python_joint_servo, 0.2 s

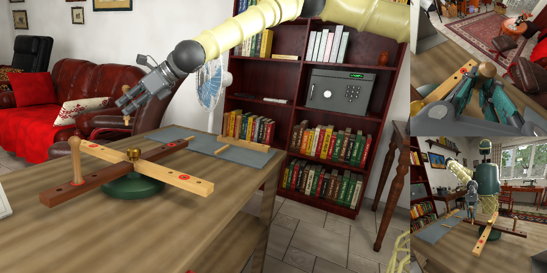R joints 108 0 56 79 58 34 81, 934 269 968, 68 35 -65, 46 -89 0, 14. Torso joints 639. Base. Camera 349 793 1124, 49 -82 -30, -85 -53 7
arm.servo_j([1.876, 0.005, 0.972, 1.373, 1.017, 0.596, 1.416])
arm.gripper.move(0.014)
torso.move(0.639)
base.move(0.000, 0.000, 0.000)

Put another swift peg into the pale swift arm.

arm.servo_j([1.849, -0.075, 0.969, 1.225, 1.142, 0.550, 1.280])
arm.gripper.move(0.000)
